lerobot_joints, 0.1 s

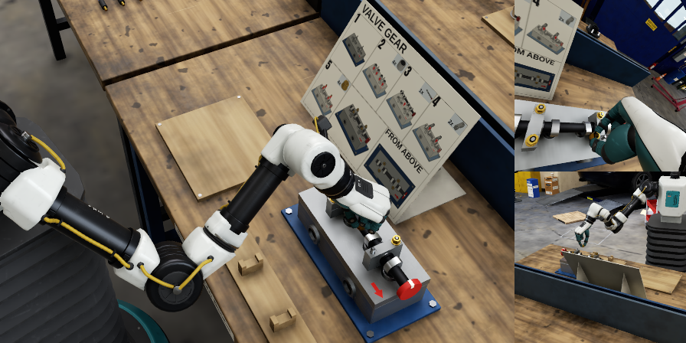R joints 29 35 97 12 -95 37, 511 -488 169, 0 0 -100, 75 -66 0, 2, tips 16 35 124, 16 57 126, 7 45 62, -10 43 56, -22 42 51. Torso joints 401. Base. Camera -105 -947 1197, 40 50 -76, 78 -62 0
{"j1.pos": 28.5, "j2.pos": 35.4, "j3.pos": 96.9, "j4.pos": 11.9, "j5.pos": -95.2, "j6.pos": 37.1, "grip.pos": 2, "thumb_x.pos": 15.6, "thumb_y.pos": 34.5, "thumb_z.pos": 123.9, "index_x.pos": 16.1, "index_y.pos": 57.5, "index_z.pos": 125.5, "middle_x.pos": 6.5, "middle_y.pos": 45.1, "middle_z.pos": 62.5, "ring_x.pos": -10.2, "ring_y.pos": 43.1, "ring_z.pos": 56.0, "little_x.pos": -21.9, "little_y.pos": 42.0, "little_z.pos": 51.0, "t1.pos": 400.6, "forward.pos": 0.0, "left.pos": 0.0, "turn_left.pos": 0.0}

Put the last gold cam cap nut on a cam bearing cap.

{"j1.pos": 30.2, "j2.pos": 36.0, "j3.pos": 92.5, "j4.pos": 7.9, "j5.pos": -96.3, "j6.pos": 43.3, "grip.pos": 1, "thumb_x.pos": 16.9, "thumb_y.pos": 44.6, "thumb_z.pos": 120.8, "index_x.pos": 17.4, "index_y.pos": 46.5, "index_z.pos": 122.0, "middle_x.pos": 6.5, "middle_y.pos": 45.1, "middle_z.pos": 62.3, "ring_x.pos": -10.6, "ring_y.pos": 42.6, "ring_z.pos": 55.6, "little_x.pos": -21.3, "little_y.pos": 41.2, "little_z.pos": 51.7, "t1.pos": 400.6, "forward.pos": 0.2, "left.pos": 0.0, "turn_left.pos": 0.0}
